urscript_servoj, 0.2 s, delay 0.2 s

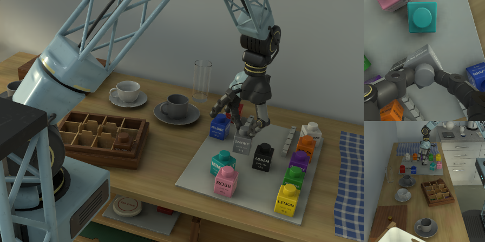R joints 44 35 22 105 -18 43 -74, 639 -293 143, 0 0 -100, 47 88 0, 26, tips 0 -26 175, 30 106 171, 0 23 177, -30 105 172. Torso joints 581. Base. Camera -494 -529 849, 79 31 -53, 40 -91 7
servoj([0.7618, 0.6121, 0.3843, 1.8345, -0.3169, 0.7550, -1.2925])
rq_move(212)
set_thumb([0.000, -0.026, 0.175])
set_index([0.030, 0.106, 0.171])
set_middle([0.000, 0.023, 0.177])
set_ring([-0.030, 0.105, 0.172])
set_torso([0.581])
set_base([0.000, 0.000, 0.0000])

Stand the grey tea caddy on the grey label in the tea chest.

servoj([0.7287, 0.4516, 0.4359, 1.9757, -0.2580, 0.7684, -1.2422])
rq_move(236)
set_thumb([0.000, -0.016, 0.172])
set_index([0.030, 0.098, 0.174])
set_middle([0.000, 0.009, 0.172])
set_ring([-0.030, 0.100, 0.174])
set_base([0.000, 0.000, 0.0004])
